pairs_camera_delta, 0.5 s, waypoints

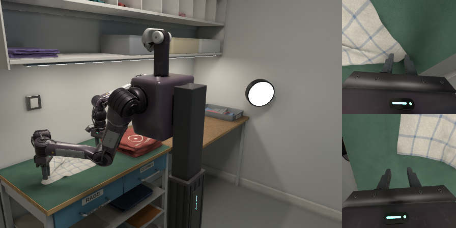R -415 205 1504, -3 96 27, -89 -15 43, 40. L -630 311 1281, -3 96 27, 15 27 -95, 26. Base. Camera 1517, 3 -96 -28

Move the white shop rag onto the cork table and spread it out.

R: position x=-14 y=+15 z=-11 rotation rx=+0.0 ry=+5.0 rz=+1.1 | L: position x=+2 y=-7 z=-3 rotation rx=+0.8 ry=-17.1 rz=-4.8 grip=+9 | base forward=+0 left=+0 turn_left=+0.0
